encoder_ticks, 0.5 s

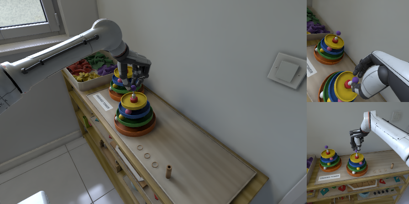R joints -13 10 72 -16 72 -27, 666 180 235, 0 0 -100, 94 33 0, 26, tips 22 43 176, 35 88 177, 9 92 178, -14 60 81, -31 58 73. Torso joints 288. Base. Camera 315 -412 663, 50 62 -61, 79 -61 2
1897,2159,2868,1868,2867,1743,26,22,43,176,35,88,177,9,92,178,-14,60,81,-31,58,73,288,0,0,2048

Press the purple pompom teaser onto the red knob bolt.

1897,2204,2709,1813,3010,1700,46,22,33,177,34,100,178,9,100,179,-14,58,90,-31,57,82,288,0,0,2048
